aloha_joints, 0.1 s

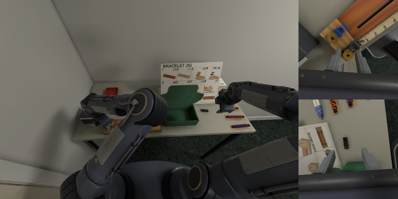R joints 23 6 0 111 -33 35 -82, 421 -427 158, 32 -18 -93, -92 17 -36, 59. L joints -57 70 -92 121 62 64 75, 376 232 71, 0 0 -100, -70 -71 0, 32. Torso joints 529. Base. Head -3 50. Camera 49 -6 689, 64 -3 -77, -5 -100 0
[-0.996, 1.221, -1.610, 2.108, 1.076, 1.119, 1.316, 0.29, 0.405, 0.111, -0.008, 1.945, -0.584, 0.617, -1.433, 0.54, 0.529, 0.000, 0.000, 0.000, -0.053, 0.872]

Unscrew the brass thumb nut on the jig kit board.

[-0.998, 1.125, -1.550, 2.106, 0.993, 1.033, 0.873, 0.29, 0.404, 0.111, -0.008, 1.945, -0.584, 0.619, -1.433, 0.54, 0.529, 0.000, 0.000, 0.000, -0.053, 0.872]
